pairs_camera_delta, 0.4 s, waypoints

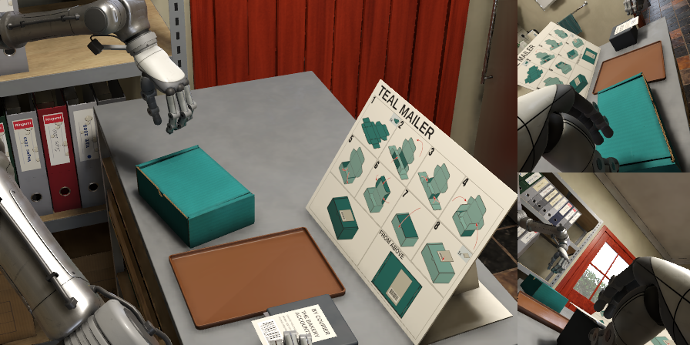R 36 284 1242, -5 -3 100, -3 -100 -3, 21, tips 15 32 134, 25 69 135, 7 69 135, -11 70 131. L -188 -102 1687, 0 83 55, -79 -34 51, 26, tips 15 -30 134, 25 -72 135, 7 -71 135, -12 -73 131. Base. Camera 1864, 0 -83 -55

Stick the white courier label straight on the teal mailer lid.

R: position x=-10 y=-17 z=+31 rotation rx=-0.2 ry=+0.1 rz=-0.1 grip=+1 thumb thumb_x=+0 thumb_y=+0 thumb_z=+0 index index_x=+0 index_y=+0 index_z=+0 | L: position x=+0 y=+0 z=+0 grip=+1 thumb thumb_x=+0 thumb_y=+0 thumb_z=+0 index index_x=+0 index_y=+0 index_z=+0 ring ring_x=+0 ring_y=+1 ring_z=+0 | base forward=+0 left=+0 turn_left=+0.0
